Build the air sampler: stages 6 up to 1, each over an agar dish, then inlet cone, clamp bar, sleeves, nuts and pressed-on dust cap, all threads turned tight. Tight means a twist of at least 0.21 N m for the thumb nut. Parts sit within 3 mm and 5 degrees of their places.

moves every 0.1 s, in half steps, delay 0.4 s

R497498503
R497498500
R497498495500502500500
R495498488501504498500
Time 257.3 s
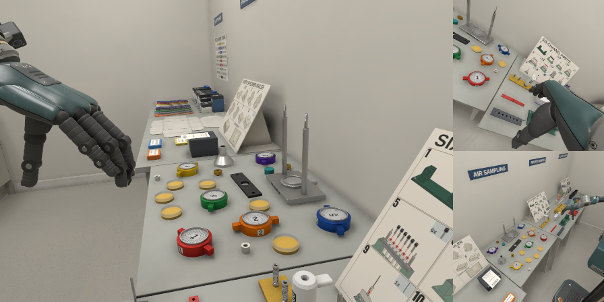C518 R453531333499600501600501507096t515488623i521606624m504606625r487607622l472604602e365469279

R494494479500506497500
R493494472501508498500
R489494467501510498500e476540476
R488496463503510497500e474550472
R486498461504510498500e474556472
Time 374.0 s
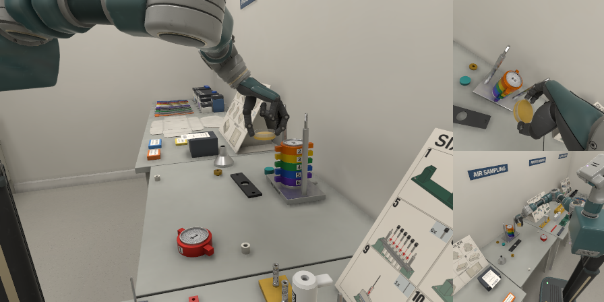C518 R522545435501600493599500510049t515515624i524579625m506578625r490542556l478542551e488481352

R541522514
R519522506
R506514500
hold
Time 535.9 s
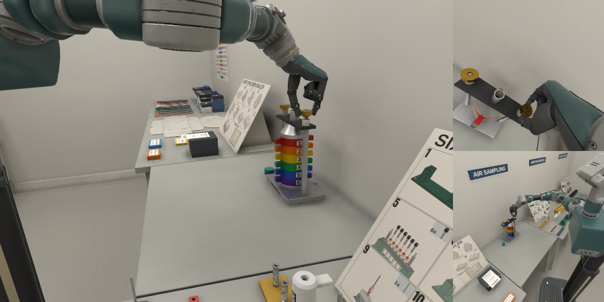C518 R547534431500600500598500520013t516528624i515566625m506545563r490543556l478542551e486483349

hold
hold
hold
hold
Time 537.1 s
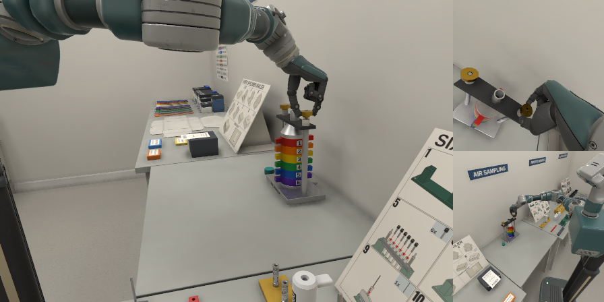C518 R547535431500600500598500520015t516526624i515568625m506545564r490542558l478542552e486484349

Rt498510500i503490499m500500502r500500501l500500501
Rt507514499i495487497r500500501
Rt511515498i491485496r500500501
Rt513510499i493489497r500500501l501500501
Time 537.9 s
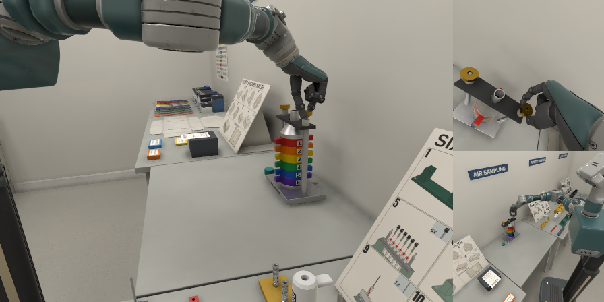C518 R546535431500600500598500520004t501534624i529560625m506545568r490542561l478541555e486484349

Rt513514495i492488495
Rt512515495i493486495r500500501
Rt510516494
Rt509517494
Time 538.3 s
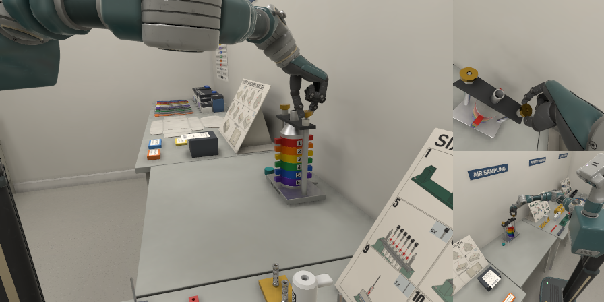C518 R547535431500600500598500520009t507530625i526563625m506545569r490542562l479541556e486484349

Rt503500499i499501500
Rt502496500i499505500
Rt500496500i499505500
R496498502t495497500i503503500
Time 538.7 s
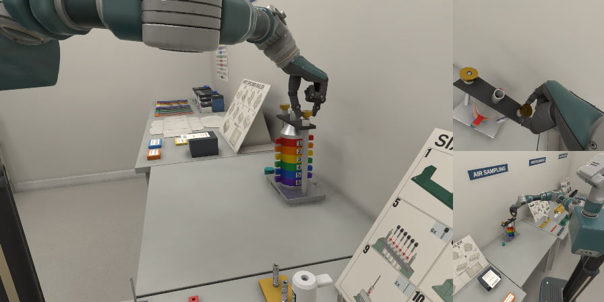C518 R547535431500600500598500520013t516527624i516565625m506545569r490542562l479541556e486484349

Rt487500500i510500500
Rt483505500i516495500
Rt484508500i515493500
Rt494510500i507491499
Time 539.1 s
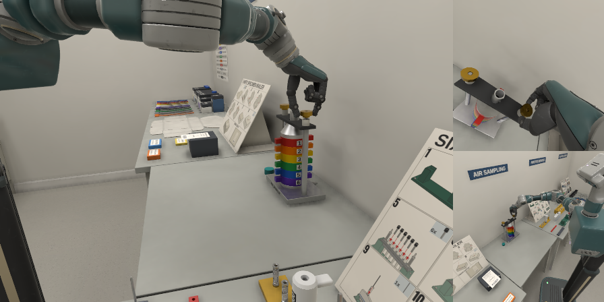C518 R546535431500600500598500520018t518524624i515570625m506545569r490542562l479541556e486484349

Rt504513499i498488498
Rt511515498i492485496
Rt513510498
Ri493489496
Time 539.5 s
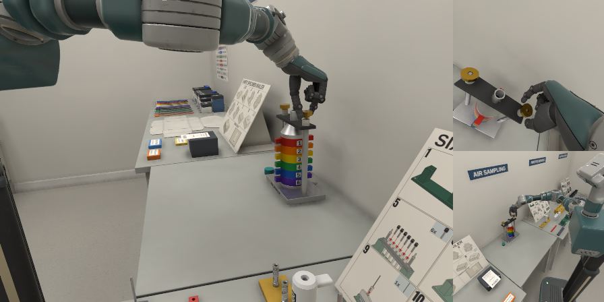C518 R546535431500600500598500520012t499528625i532565626m506545569r490542562l479541556e486484349

Rt513510498i493489496
Rt513511497i493489495
Rt513512497i492488495
Rt514513496i493488495
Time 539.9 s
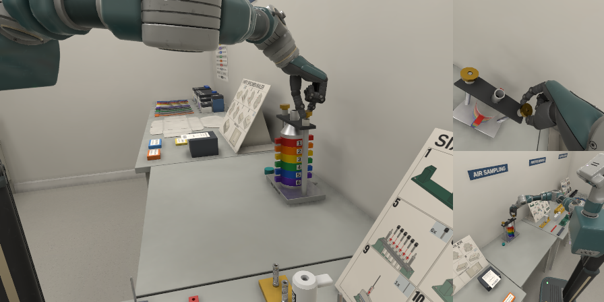C518 R546535431500600500598500520004t502533624i530560625m506545569r490542562l479541556e486484349

Rt514514495i493487495
Rt513516495i494485495
hold
Rt505500499i497500499
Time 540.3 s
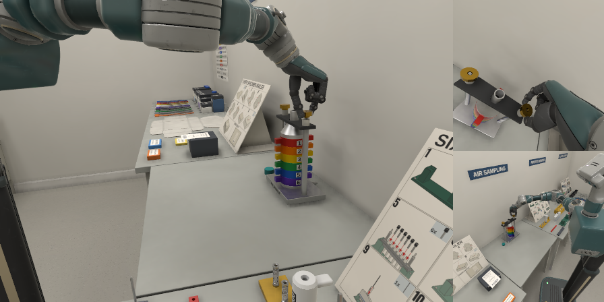C518 R547535431500600500598500520010t506530625i524564626m506545569r490542562l479541556e486484349

Rt502498499i499502500
Rt501496499i500504500
Rt497497500i501503500
Rt491499500i508501500
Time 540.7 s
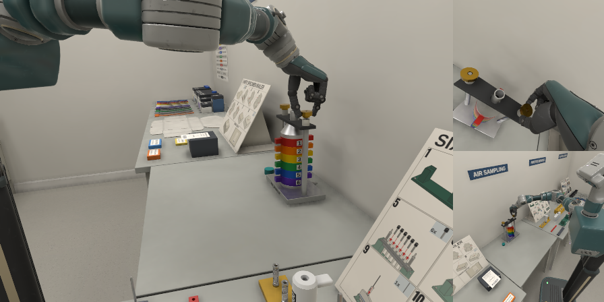C518 R547535431500600500598500520013t517527625i515566625m506545569r490542562l479541556e486484349

Rt484503500i514497500
Rt483507500i516493500
Rt489509500i510492499
Rt499511499i501489498
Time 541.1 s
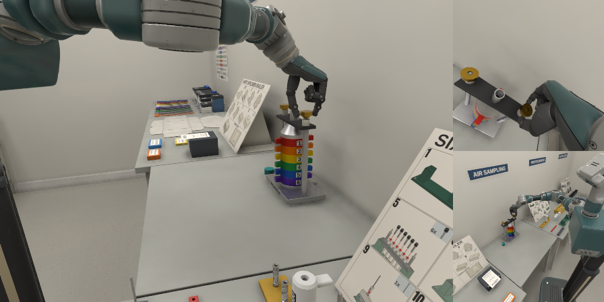C518 R546535431500600500598500520019t517524624i516570625m506545569r490542562l479541556e486484349

Rt509515498i494486496
Rt512515498i492485496
Rt512509499i493489497
Rt513509498
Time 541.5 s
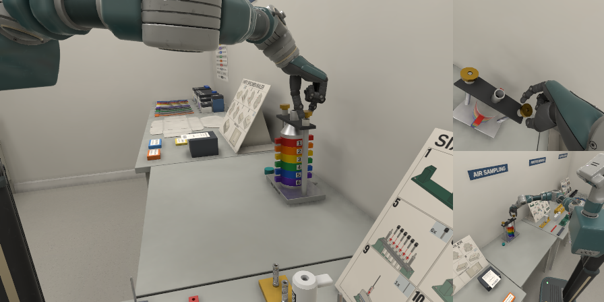C518 R546535431500600500598500520009t499530624i532563625m506545569r490542562l479541556e486484349

R497500500t513509498i493489496
Rt514511497i493489495
Rt514512496i492489494
Rt514514495i493488494
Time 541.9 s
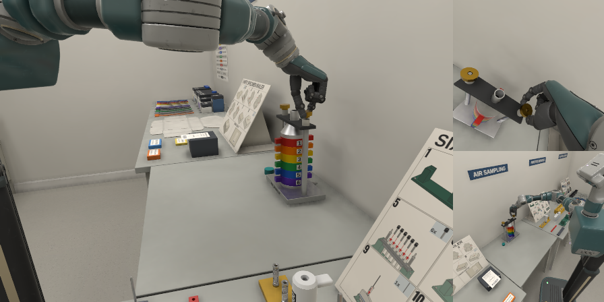C518 R546535431500600500598500520004t502533624i529560625m506545569r490542562l479541556e486484349

Rt513515495i494486495
Rt511516495i496485496
hold
Rt503498500i497501500
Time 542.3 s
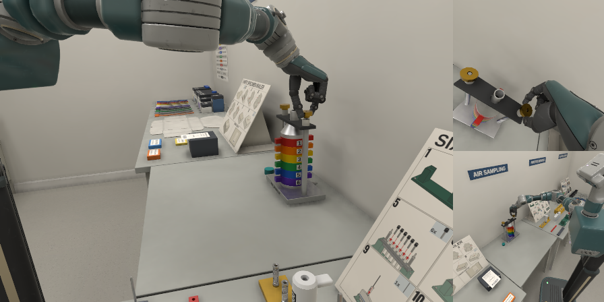C518 R547535431500600500598500520010t508529624i523564625m506545569r490542562l479541556e486484349

Rt502495500i498504500
Rt500495499
Rt494497499i505503499
Rt486501500i512499500
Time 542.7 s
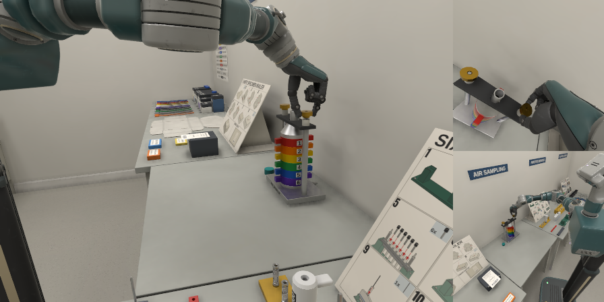C518 R547535431500600500598500520013t517528624i516566626m506545569r490542562l479541556e486484349

Rt482506500i516495500
Rt486509500i513492500
Rt496511500i505490499
Rt506513499i497487497
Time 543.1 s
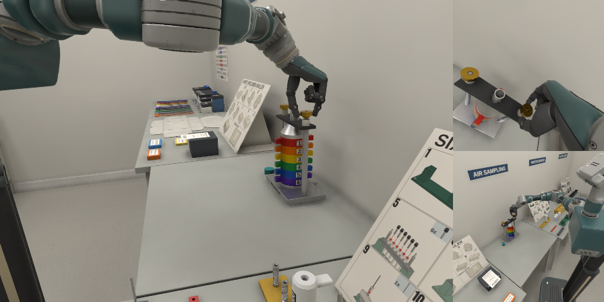C518 R546535431500600500598500520019t514523624i517570625m506545569r490542562l479541556e486484349

Rt511515498i492485496
Rt513510499i493488496
Rt513509499i493489496
Rt514510498i493489495
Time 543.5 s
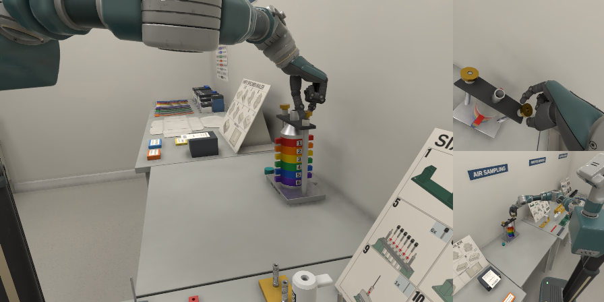C518 R546535431500600500598500520006t499532624i532561625m506545569r490542562l479541556e486484349

Rt513511497i492489495
Rt513512496i492488495
Rt513513495i492487495
Rt513515495i494486495
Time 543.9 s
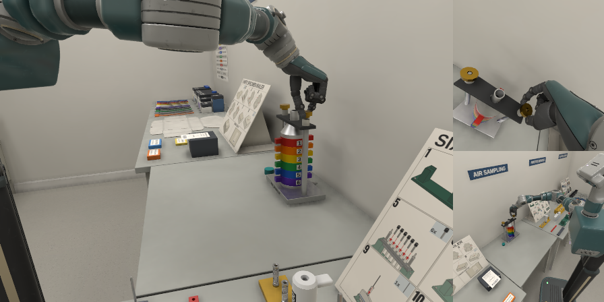C518 R547535431500600500598500520006t503532625i529561625m506545569r490542562l479541556e486484349

Ri495485495
Rt509517494
Rt503500499i498501500
Rt501497499i499504500
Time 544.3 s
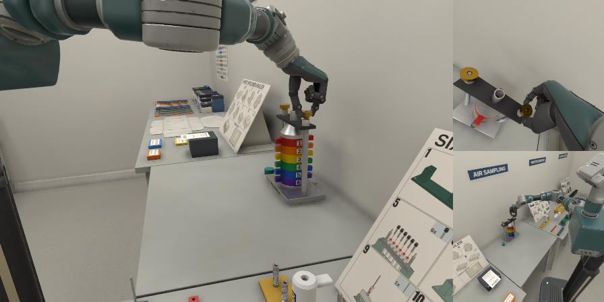C518 R547535431500600500598500520012t511528624i520565625m506545569r490542562l479541556e486484349

Rt500495500i499505500
Rt497496500i503503500
Rt489499500i509500500
Rt483504500i515496500
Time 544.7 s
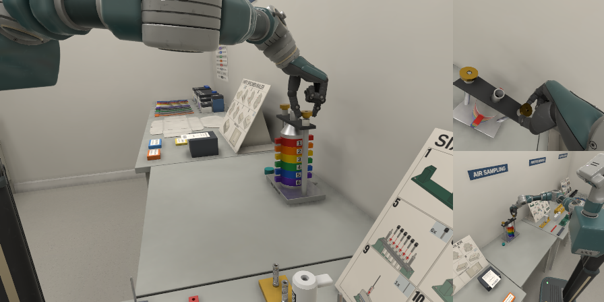C518 R547535431500600500598500520014t518527624i515567625m506545569r490542562l479541556e486484349

Rt483508500i515493500
Rt491509500i509492499
Rt502512499i500489498
Rt510515498i493485496
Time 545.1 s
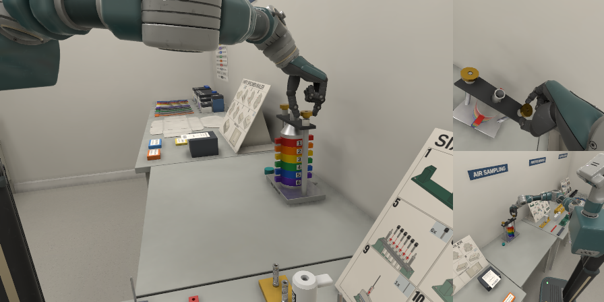C518 R546535431500600500598500520019t511523624i520570625m506545569r490542562l479541556e486484349

Rt511515498i492485496
Rt512510499i493489496
Rt513510499i493489496
Rt514510497i493489495
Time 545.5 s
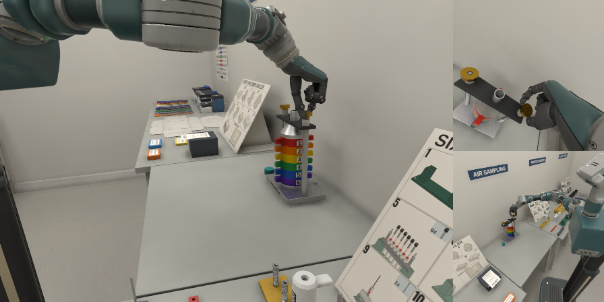C518 R546535431500600500598500520005t500533624i531561625m506545569r490542562l479541556e486484349

Rt514511496i492489495
Rt514512496i492488495
Rt514514495i493487495
Rt513516495i495485495
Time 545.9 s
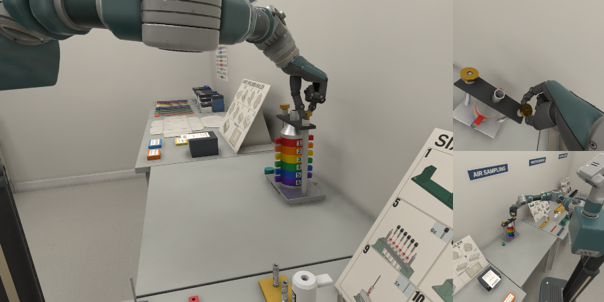C518 R547535431500600500598500520005t503533625i528561625m506545569r490542562l479541556e486484349

hold
Ri499484495
Rt503499499i498502500
Rt501496499i498505500
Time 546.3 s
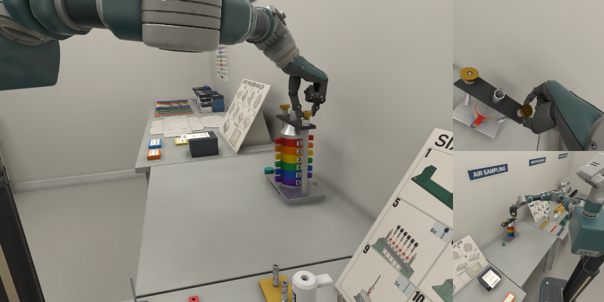C518 R547535431500600500598500520013t511528625i519566625m506545569r490542562l479541556e486484349

Rt499496500i500504500
Rt492498500i506502500
Rt485502500i513497500
Rt482507500i516493500
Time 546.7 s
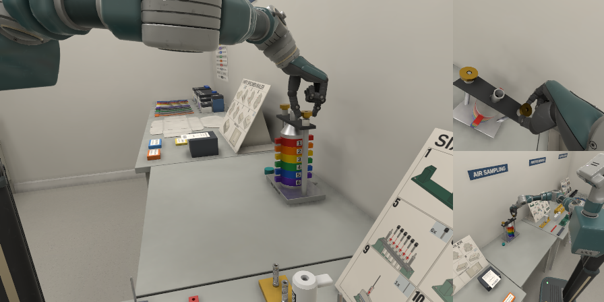C518 R547535430500600500598500520014t518527624i515567625m506545569r490542562l479541556e486484349

Rt488508499i512492499
Rt497511500i503490499
Rt507514499i495487497
Rt511515498i492485496
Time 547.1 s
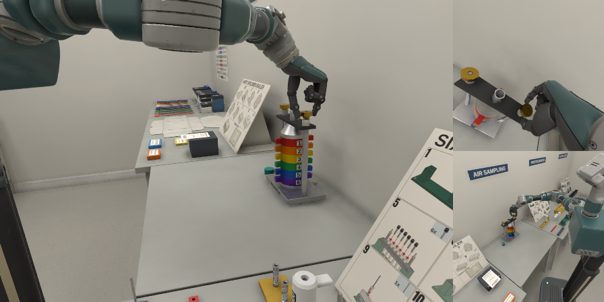C518 R546535431500600500598500520017t507525624i524569626m506545569r490542562l479541556e486484349

Rt513509499i493489496
R497500500t513509498
Rt513509498i493489496
Rt513511497i493489495
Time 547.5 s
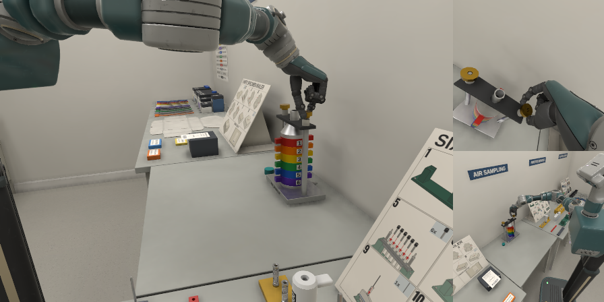C518 R546535431500600500598500520003t501534624i530560625m506545569r490542562l479541556e486484349

Rt514512496i493489495
Rt514513495i493488494
Rt514514495i494487495
Rt512516495i495485495
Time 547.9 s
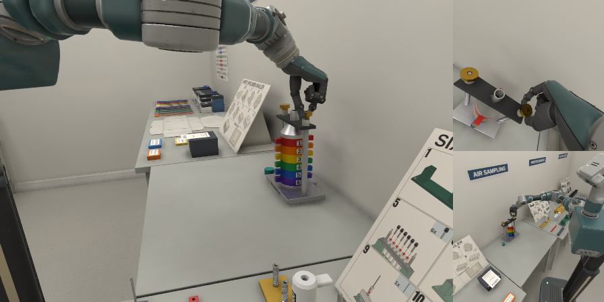C518 R547535431500600500598500520007t504531624i527562625m506545569r490542562l479541556e486484349

hold
Rt504499500i497501500
Rt502496499i499504500
Rt501495500i499504500
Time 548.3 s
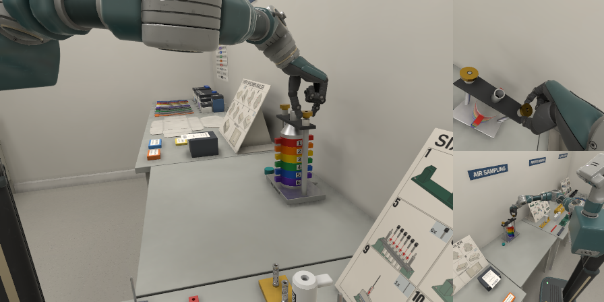C518 R547535431500600500598500520012t513528624i519566625m506545569r490542562l479541556e486484349

Rt495497500i503503500
Rt488500500i511499500
Rt483505500i516495500
Rt484508500i515492500
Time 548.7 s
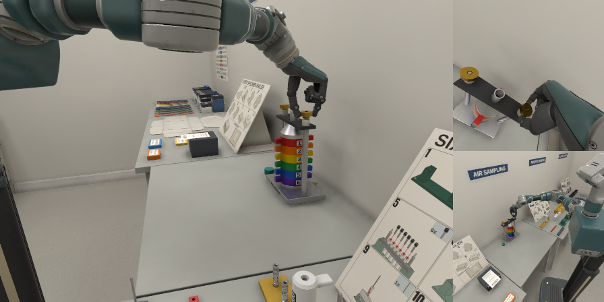C518 R546535431500600500598500520016t518525624i515569625m506545569r490542562l479541556e486484349

Rt493510500i507491499
Rt503513499i497488498
Rt511515498i492485496
Rt513510499
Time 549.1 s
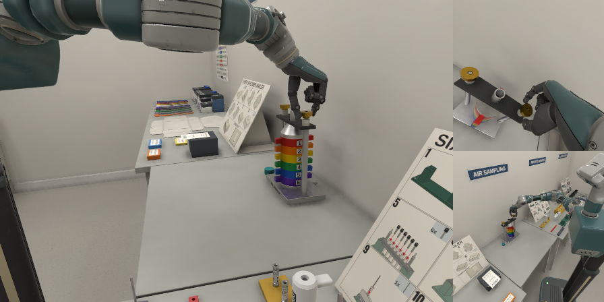C518 R546535431500600500598500520016t504525624i528568625m506545569r490542562l479541556e486484349

Rt513509499i493489496
Rt513509498
Rt513511497i492489495
Rt513512496i492489495
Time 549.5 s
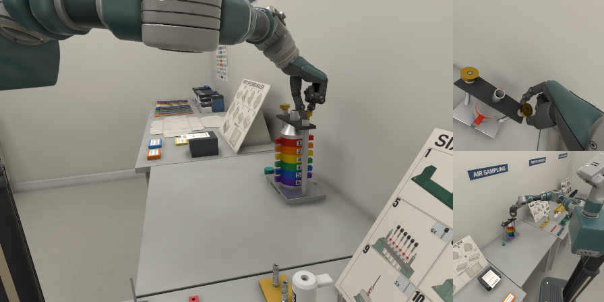C518 R546535431500600500598500520003t501534624i530560625m506545569r490542562l479541556e486484349

Rt513513495i492488494
Rt513514495i494487495
Rt511516495i495486495
Rt509517495
